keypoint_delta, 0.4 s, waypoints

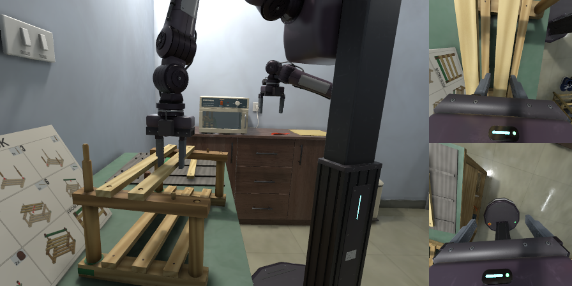R 287 85 1238, 0 100 0, 93 0 37, 110. L -105 181 600, 0 100 0, 99 0 -15, 43. Base. Camera 367, 1 21 98, 100 -3 0

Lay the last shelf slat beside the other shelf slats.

R501500500 L501481501
